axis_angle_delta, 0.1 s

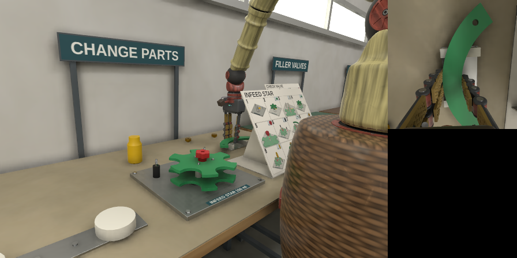R 455 -475 858, 0 0 -100, -91 42 0, 32. Base. Camera 182 525 1140, 41 -88 -23, -90 -43 2

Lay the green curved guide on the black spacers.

position: 0.9 2.1 2.6; rotation: -0.62 -0.77 0.14 0.1; gripper: 2.4
base: 0.0 0.0 0.0
